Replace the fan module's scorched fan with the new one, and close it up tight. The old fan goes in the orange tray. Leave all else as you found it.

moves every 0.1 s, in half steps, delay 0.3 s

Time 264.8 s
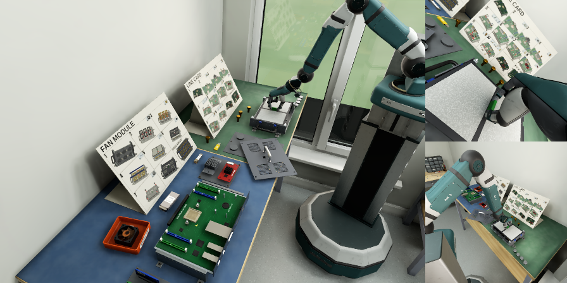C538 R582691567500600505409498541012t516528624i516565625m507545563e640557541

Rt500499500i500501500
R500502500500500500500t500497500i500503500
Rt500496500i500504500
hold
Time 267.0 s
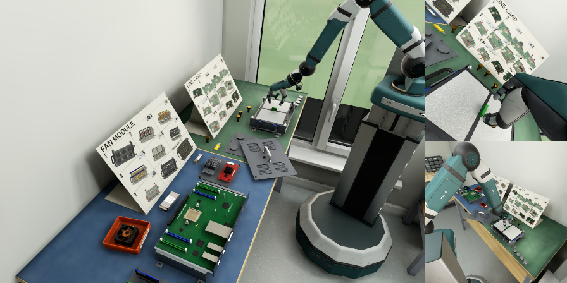C538 R582683567499600504409498542034t515514626i516582627m505544588e644551539

Rm500519500
hold
hold
R495492482500496500500t500506501i500497501m500497500
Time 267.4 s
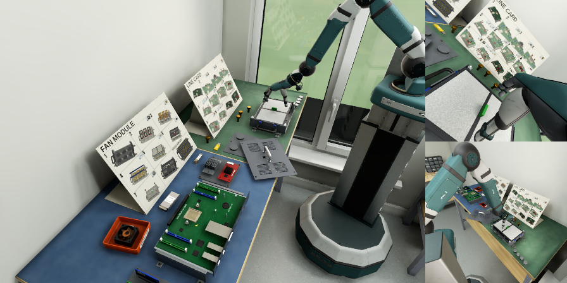C538 R582683567499600504409498542096t515489623i520605625m505599626e644551539

R490486462500492500500t500518502i500488501m500488500
R481490433500484500500m500488500
R475496410501480498500t500513500i501489500m500488500
R473500400499478497500t500511500i501490500m500488500
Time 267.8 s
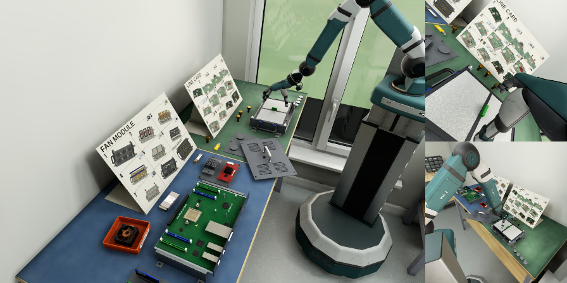C538 R582682564499600504408498540096t515491623i521604625m504604625e644550536

R471500395498476499500t500513500i500489500m500488500
R470500392500476500500t500514500i500489500m500488500
R470500392500476500500t500511500i500490500m500488500
R470500392500476500500t500509500i500489500m500488500
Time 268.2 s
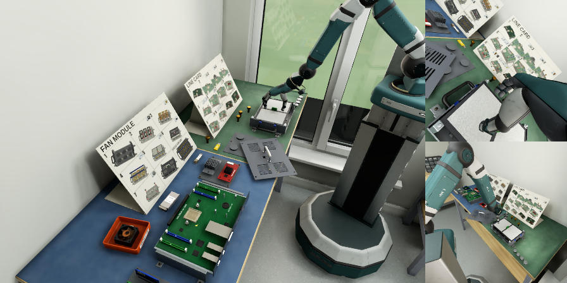C538 R577681545500600504403499526063t515510625i521587626m505587625e641549527

R472500393500476500500t500499500i500491500m500492500
R471500390498478499500t500503499i500496499m500499499
R471500390498478499500t500503500i500495500m500496500
R472500393500478500500t500505499i500496499m500498500
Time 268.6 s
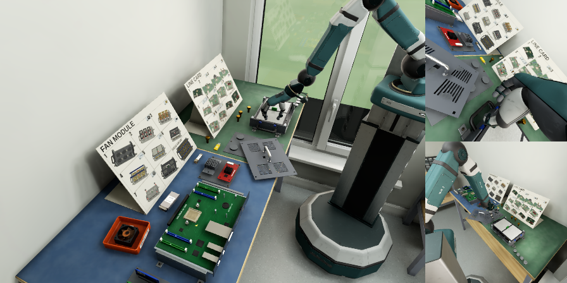C538 R570681523499600504400499507035t515523625i521574626m505572625e639550516

R471502395500478500500t501509498i500493499m500496500
R475514401500480500500t500501500i500498500m499500500
R479528414500484500500t500505499i500496499m500498499
R487538445500490500500t500499501i500501500m500499500
